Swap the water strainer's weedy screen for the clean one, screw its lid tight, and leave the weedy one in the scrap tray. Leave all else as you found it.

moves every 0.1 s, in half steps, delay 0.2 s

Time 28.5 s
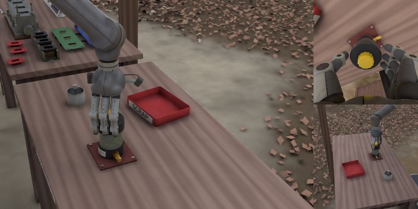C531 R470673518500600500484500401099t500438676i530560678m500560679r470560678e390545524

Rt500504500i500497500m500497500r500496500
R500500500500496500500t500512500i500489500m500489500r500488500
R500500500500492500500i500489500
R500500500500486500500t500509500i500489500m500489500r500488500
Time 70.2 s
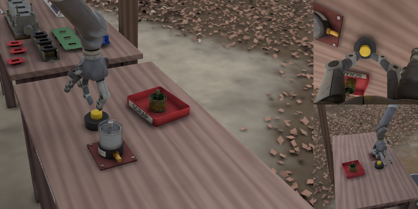C531 R452683561500600499428500570028t500473676i530624657m500525678r470624657e411547501

Rt500499500m500501500
R500500500t500490503i500496503m500510503r500496503
Rt500469507i500485511m500529506r500487510
Rt500449504i500474517m500551503r500478515
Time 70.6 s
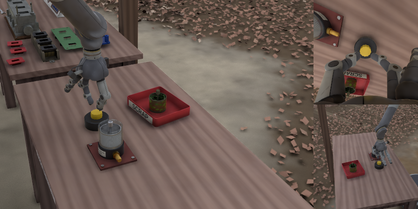C531 R452683561500600500429500570030t500473676i530624657m500525678r470624658e411547501

Rt500446497i500472516m500551497r500473516
Rt500461493m500533494r500478511
Rt500479494i500490505m500518495
Rt500490496r500495502
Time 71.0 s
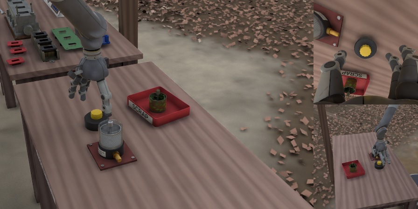C531 R452683561500600500429500570133t500422681i530597675m500578682r470599675e411547501

Rt500495498
R500504500t500501499i500495501m500496500r500495501
R500518500t500511499i500488500m500488500r500487500
R502536500i500489500m500489500
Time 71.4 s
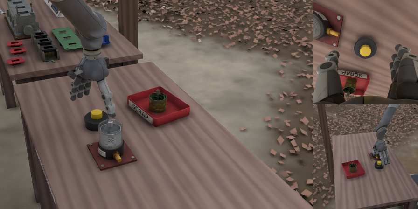C531 R452683561500600500429500570152t500409676i530591678m500590678r470590678e411547501

R504552502t500510499i500490499m500490499r500490499
R502560500t500507500i500490500m500489500r500489500
R500552500t500507500i500489500m500489500r500488500
R500538500t500507500i500489500m500488500r500488500
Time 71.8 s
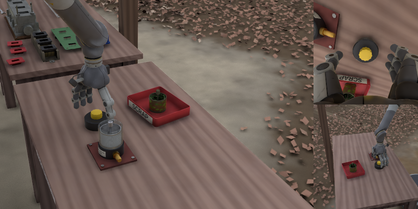C531 R452692562500600499429500570131t500421676i530576678m500575678r470575678e413552503

R500520500t500507500i500489500m500489500r500488500
Rt500508500i500489500m500489500r500488500
Rt500508500i500489500m500488500r500488500
Rt500509500i500489500m500488500r500488500
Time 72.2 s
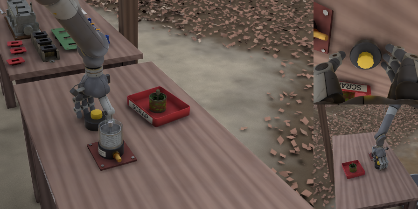C531 R452699562500600499429500570108t500429676i530562678m500561678r470560678e415558505

Rt500510500i500489500m500488500r500488500
Rt500511500i500488500m500489500r500489500
Rt500506500i500490500m500499500r500495500
Rt500498500i500495500m500501500r500496500
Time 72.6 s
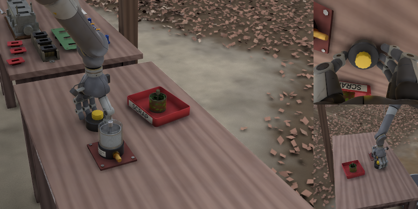C531 R452699562500600500429500570086t500438676i530549678m500548678r470546678e415557505

Rt500506500m500496500
Rt500519499i500494499m500488499r500492499
Rt500532496i500487497m500483497r500486497
Rt500534495i500486497m500479497r500484497
Rt500534495i500485497m500476496r500482496
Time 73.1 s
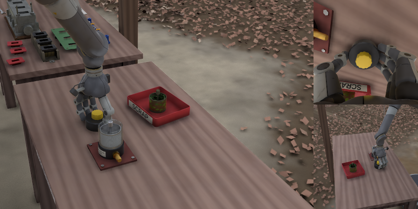C531 R452699562500600500429500570085t500441676i530541678m500549679r470541678e415557505

Rr500481496
R500496500
R500480500500496500500r500482496
R500458500500492500500
R498436500500482500500
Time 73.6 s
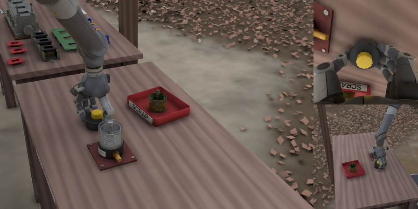C531 R452698562500600500428500570083t500443676i530539678m500549678r470540678e415557505

R500422500500472500500
R500416498500466502500
R502416494500464502500
R507424486500462500500
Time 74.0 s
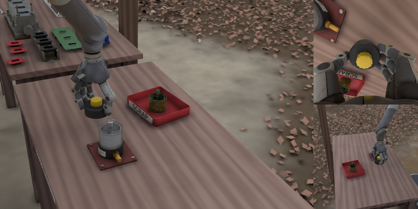C531 R452683562500600500418500557083t500443676i530539678m500549678r470540678e412549501

R510434479500462500500
R513450465500464502500
R519462453500464502500
R526474442500464500500
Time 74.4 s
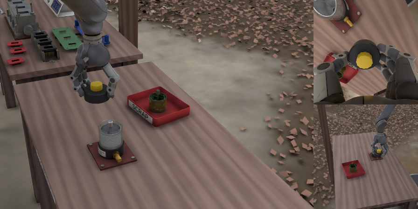C531 R454667558500600500405500531083t500443676i530539678m500549678r470540678e409540493

R527482432498464500500
R530492424498462500500
R532498420500462500500
R534500416500464502500
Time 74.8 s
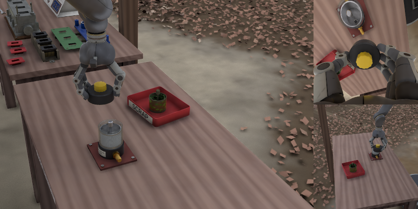C531 R459662544500600500400500502083t500443676i530539678m500549678r470540678e409536482

R534500418500464502500
R530508424500466500500
R527518432500470500500
R517532457500482500500
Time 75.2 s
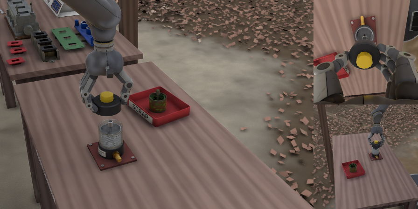C531 R467662526500600500403500474083t500443676i530539678m500549678r470540678e411535470

R507538484
R500526500498498500500
hold
R500498498
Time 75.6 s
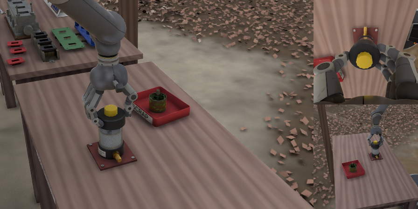C531 R470669518499600500407499463083t500443676i530539678m500549678r470540678e414538464

hold
hold
hold
R498506500
R498514500
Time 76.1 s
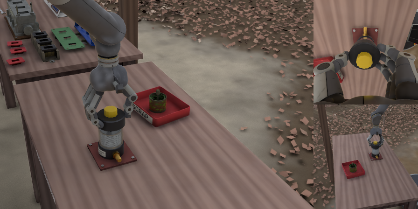C531 R470669518499600500407499462083t500443676i530539678m500549678r470540678e414539464

R498516500
R498514500
Rm500478497
R498504500m500476496
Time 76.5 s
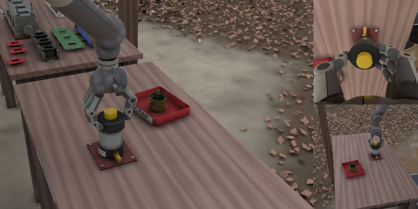C531 R469672518499600499407499462083t500443676i530539678m500549678r470540678e415540465

R500504500500500500500
hold
R500504500500504500500
R500504502500522500500
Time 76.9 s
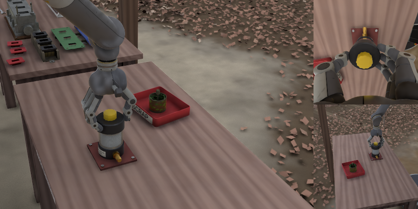C531 R469672518500600500407500463083t500443676i530539678m500549678r470540678e415540465

R500504502500546500500
R500504502500574500500
R500504504500594500500
R500504504500600500500
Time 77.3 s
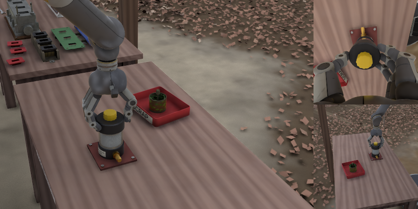C531 R469672518500600500402500480083t500443676i530539678m500549678r470540678e414539466

R500504504500602500500
R502504504500604500500
R502504502500602500500
R502504502500602500500
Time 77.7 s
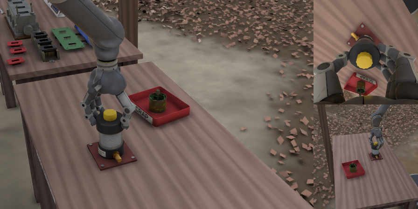C531 R469672519500600500414500551083t500443676i530539678m500549678r470540678e412537472

R502504502500604500500
R504504502500604500500
R504504500500602500500
R504504500500602500500
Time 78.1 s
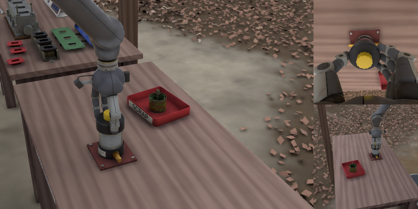C531 R469672519500600500476500597083t500443676i530539678m500549678r470540678e409535480

R502504498500602500500
R502504498500602500500
R502504498500602500500
R502504498500602500500
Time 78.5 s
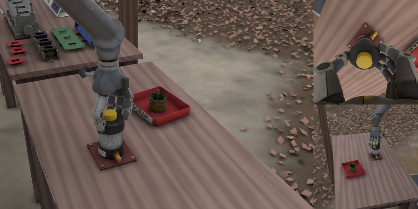C531 R470672519500600500552500586083t500443676i530539678m500549678r470540678e407534487

R502504498500604500500
R500504496500604500500
R500504496500602500500e490504527
R500504496500602500500
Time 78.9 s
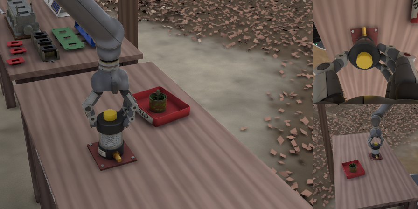C531 R471672519500600500597500524083t500443676i530539678m500549678r470540678e404535495

R498504498500602500500
R498504498500602500500
R498504498500604500500
R496504498500604500500
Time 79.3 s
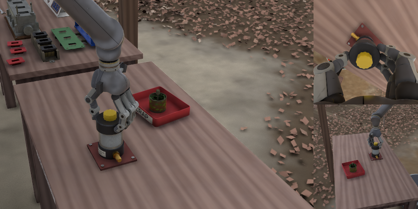C531 R470672518500600500586500449083t500443676i530539678m500549678r470540678e401535501

R496504498500602500500
R496504500500602500500
R496504500500602500500
R496504500500602502500
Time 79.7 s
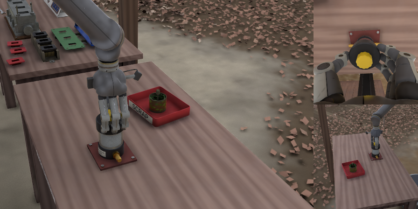C531 R470673517500600500524500403083t500443676i530539678m500549678r470540678e397537510

R496504502500602502500
R498504502500602500500
R498504502500602500500
R498504504500602500500
